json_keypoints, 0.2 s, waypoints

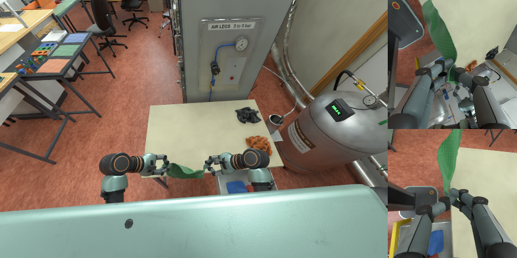R 297 -86 1012, 15 62 -77, 98 -1 19, 0, tips 0 -1 144, 12 3 147, -12 4 147. L 311 103 1036, 20 -56 -81, 84 -33 43, 0, tips 0 1 144, 12 -5 148, -12 -1 146. Base. Head -4 58. Camera 120 -4 1640, 53 -4 -85, -7 -100 0
{"right": {"points": [278.4, -160.2, 1104.0, 286.8, -85.8, 1009.7, 306.4, -85.9, 1013.5], "thumb": [0.0, -1.2, 144.3], "index": [11.5, 2.6, 147.1], "middle": [-11.5, 3.6, 147.4]}, "left": {"points": [287.3, 169.9, 1132.9, 319.1, 99.7, 1040.4, 302.3, 106.2, 1031.8], "thumb": [0.0, 1.0, 144.4], "index": [11.5, -5.3, 147.7], "middle": [-11.5, -0.5, 146.1]}, "base": [0.0, 0.0, 0.000], "head": [-0.071, 1.012]}

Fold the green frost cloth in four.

{"right": {"points": [272.9, -162.6, 1115.0, 283.2, -93.9, 1016.7, 302.8, -94.0, 1020.7], "thumb": [0.0, 20.9, 130.0], "index": [11.5, -17.7, 135.4], "middle": [-11.5, -17.0, 135.9]}, "left": {"points": [276.0, 168.1, 1127.8, 306.7, 101.5, 1032.2, 288.6, 106.3, 1025.2], "thumb": [0.0, -21.5, 129.8], "index": [11.5, 16.3, 136.5], "middle": [-11.5, 16.8, 136.0]}}
